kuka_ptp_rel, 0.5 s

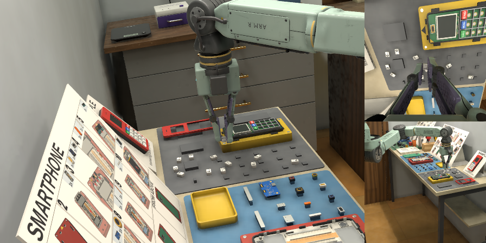R joints -52 100 85 99 80 93 44, 741 12 827, 1 0 -100, -100 4 -1, 9. Torso joints 558. Base. Camera 801 934 1259, 2 -92 -39, -99 4 -14

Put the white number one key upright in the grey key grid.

PTP_REL {A1 -0.91, A2 1.55, A3 -1.63, A4 15.41, A5 -2.60, A6 -2.24, A7 -20.04}
GRIP(8.4)
